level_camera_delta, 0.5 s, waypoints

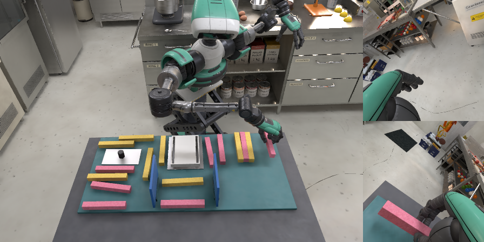R 326 861 831, 8 100 -2, 100 -8 -4, 15, tips 15 32 124, 23 61 125, 6 62 125, -10 41 57, -22 40 52. L 508 684 1340, 0 100 0, -66 0 75, 96, tips 15 12 123, 21 -106 124, 4 -106 125, -13 -107 122, -28 -104 102. Base. Camera 933, -3 66 75, 100 5 0

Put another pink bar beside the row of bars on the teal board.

R506506511501502501485t501510497i499494498m500496498r500502499l500501499 L499500500 B500500500
